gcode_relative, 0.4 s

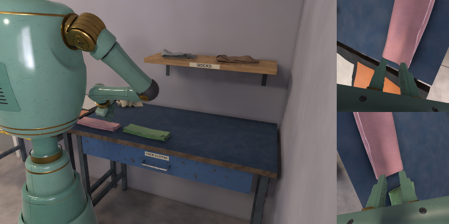R 360 -87 861, 54 10 -83, 84 -3 54, 24. L 368 131 861, 54 -8 -84, -84 1 -54, 24. Base. Camera -701 -826 1390, 87 34 -36, 37 -93 2

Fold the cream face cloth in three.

T1 G91 G1 X-4.0 Y-0.4 Z21.6 A1.3 B14.1 C2.6 S23.7
T2 G91 G1 X-4.2 Y-0.9 Z21.1 A-2.5 B14.0 C0.1 S23.6
